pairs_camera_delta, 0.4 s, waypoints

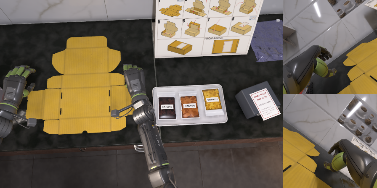R -58 -93 1017, -18 -41 89, -16 -88 -44, 20, tips 16 21 124, 16 67 124, 6 43 73, -10 41 65, -21 39 59. L -426 -62 952, 11 -41 91, -11 90 42, 44, tips 15 -17 124, 21 -76 125, 4 -76 125, -12 -76 122, -27 -78 109. Base. Camera 1842, 1 -33 -94

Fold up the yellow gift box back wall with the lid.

R: position x=+1 y=+3 z=+10 rotation rx=+0.0 ry=-0.1 rz=+0.0 grip=+6 thumb thumb_x=-1 thumb_y=-2 thumb_z=+1 index index_x=-2 index_y=+8 index_z=+1 middle middle_x=-1 middle_y=+0 middle_z=+1 ring ring_x=+0 ring_y=+0 ring_z=+1 little little_x=+0 little_y=+0 little_z=+1 | L: position x=-1 y=-13 z=+64 rotation rx=+1.4 ry=+0.0 rz=+0.0 grip=-6 thumb thumb_x=+0 thumb_y=-1 thumb_z=+0 index index_x=+0 index_y=+1 index_z=-1 middle middle_x=+0 middle_y=+1 middle_z=+0 ring ring_x=+0 ring_y=+0 ring_z=+0 little little_x=+0 little_y=+0 little_z=+0 | base forward=+0 left=+0 turn_left=+0.0
